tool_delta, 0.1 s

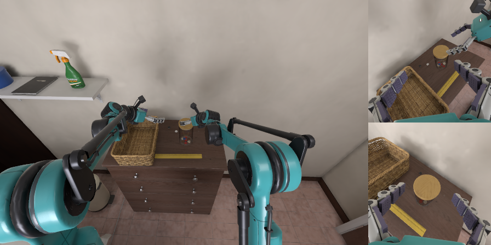R 38 634 710, -33 66 68, 90 0 44, 116. L -155 537 641, 49 59 64, 80 0 -60, 116. Camera 872, 0 68 74, 100 0 0

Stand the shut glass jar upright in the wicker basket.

R477524448498503502500 L506524553505497497500
